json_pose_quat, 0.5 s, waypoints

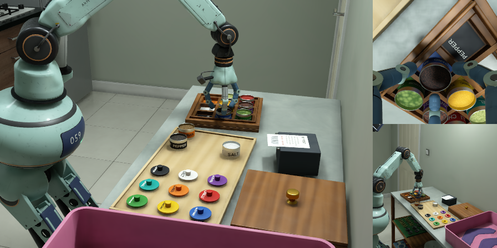R 484 249 863, 1 0 -100, -33 94 0, 58, tips 0 -37 146, 32 18 146, -32 18 146. Base. Camera 764 -1198 1484, -25 87 -42, 96 27 0
{"arm": {"position": [0.484, 0.249, 0.863], "rotation": [0.005, -0.167, 0.986, 0.000], "gripper": 0.058, "thumb": [0.000, -0.037, 0.146], "index": [0.032, 0.018, 0.146], "middle": [-0.032, 0.018, 0.146]}, "base": [0.000, 0.000, 0.000]}

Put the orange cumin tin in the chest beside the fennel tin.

{"arm": {"position": [0.440, 0.172, 0.885], "rotation": [0.006, -0.163, 0.987, 0.001], "gripper": 0.061, "thumb": [0.000, -0.039, 0.147], "index": [0.034, 0.020, 0.147], "middle": [-0.034, 0.020, 0.147]}}
